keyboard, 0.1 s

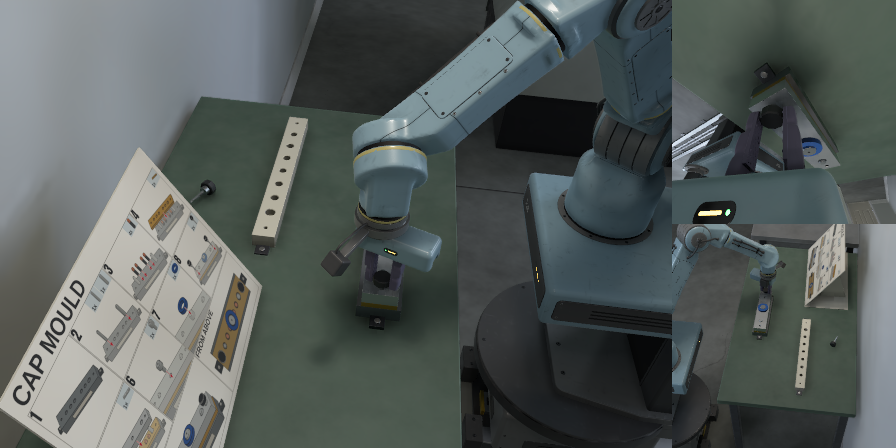R 86 652 646, 0 100 0, -89 0 46, 24. Camera 724, 3 66 75, 100 -5 0

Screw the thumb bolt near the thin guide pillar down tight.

> d2 w2 e11 x24
